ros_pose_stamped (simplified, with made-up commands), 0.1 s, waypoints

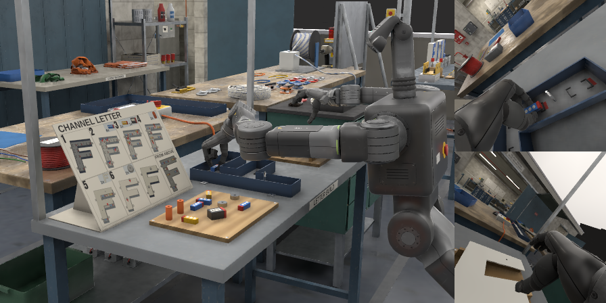R 490 -396 159, 60 -22 -77, 72 -26 64, 86, tips 15 -4 124, 21 98 125, 4 97 125, -12 98 122, -28 98 106. L 650 -11 13, 0 -2 -100, -100 -6 0, 3, tips 14 -35 124, 16 -61 124, 7 -44 64, -10 -42 57, -22 -41 52. Base. Camera -293 1635 566, 46 -85 -25, -88 -48 1
right_pose: {position: {x: 0.4897, y: -0.3956, z: 0.1587}, orientation: {x: 0.770, y: 0.539, z: 0.195, w: 0.279}}
right_gripper: {position: 0.0863}
right_thumb: {thumb_x: 0.0150, thumb_y: -0.0038, thumb_z: 0.1242}
right_index: {index_x: 0.0210, index_y: 0.0976, index_z: 0.1253}
right_middle: {middle_x: 0.0041, middle_y: 0.0972, middle_z: 0.1253}
right_ring: {ring_x: -0.0124, ring_y: 0.0980, ring_z: 0.1216}
right_little: {little_x: -0.0282, little_y: 0.0980, little_z: 0.1056}
left_pose: {position: {x: 0.6499, y: -0.0106, z: 0.0130}, orientation: {x: 0.729, y: -0.685, z: 0.009, w: 0.008}}
left_gripper: {position: 0.0027}
left_thumb: {thumb_x: 0.0141, thumb_y: -0.0349, thumb_z: 0.1236}
left_index: {index_x: 0.0156, index_y: -0.0607, index_z: 0.1244}
left_middle: {middle_x: 0.0065, middle_y: -0.0443, middle_z: 0.0635}
left_ring: {ring_x: -0.0103, ring_y: -0.0421, ring_z: 0.0566}
left_little: {little_x: -0.0216, little_y: -0.0412, little_z: 0.0516}
base: {forward: 0.0000, left: 0.0000, turn_left: 0.000}

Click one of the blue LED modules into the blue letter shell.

right_pose: {position: {x: 0.4896, y: -0.3953, z: 0.1588}, orientation: {x: 0.770, y: 0.540, z: 0.194, w: 0.279}}
right_gripper: {position: 0.0859}
right_thumb: {thumb_x: 0.0152, thumb_y: -0.0041, thumb_z: 0.1239}
right_index: {index_x: 0.0209, index_y: 0.0974, index_z: 0.1249}
right_middle: {middle_x: 0.0041, middle_y: 0.0970, middle_z: 0.1253}
right_ring: {ring_x: -0.0125, ring_y: 0.0984, ring_z: 0.1217}
right_little: {little_x: -0.0282, little_y: 0.0978, little_z: 0.1057}
left_pose: {position: {x: 0.6491, y: -0.0105, z: 0.0088}, orientation: {x: 0.719, y: -0.694, z: 0.013, w: 0.010}}
left_gripper: {position: 0.0000}
left_thumb: {thumb_x: 0.0148, thumb_y: -0.0462, thumb_z: 0.1197}
left_index: {index_x: 0.0176, index_y: -0.0496, index_z: 0.1208}
left_middle: {middle_x: 0.0065, middle_y: -0.0444, middle_z: 0.0634}
left_ring: {ring_x: -0.0096, ring_y: -0.0416, ring_z: 0.0571}
left_little: {little_x: -0.0214, little_y: -0.0417, little_z: 0.0510}
base: {forward: -0.0005, left: -0.0002, turn_left: 0.000}
